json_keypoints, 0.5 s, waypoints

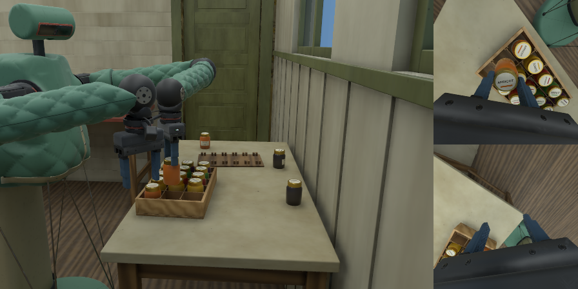R 597 -482 210, 0 1 -100, -64 -77 0, 70. L 600 -215 178, -1 -1 -100, -59 81 0, 46. Base. Camera 894 -1302 526, -13 96 -26, 99 14 0
{"right": {"points": [597.1, -483.0, 330.1, 625.7, -447.4, 210.3, 568.3, -517.0, 209.9]}, "left": {"points": [600.7, -214.1, 297.9, 580.4, -188.1, 177.9, 619.5, -241.7, 178.0]}, "base": [0.0, 0.0, 0.000]}

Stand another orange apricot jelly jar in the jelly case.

{"right": {"points": [597.0, -483.1, 329.9, 626.0, -447.7, 210.2, 568.5, -517.1, 209.7]}, "left": {"points": [600.8, -213.9, 265.7, 583.7, -191.5, 145.7, 616.8, -237.1, 145.8]}, "base": [0.3, -0.4, 0.000]}
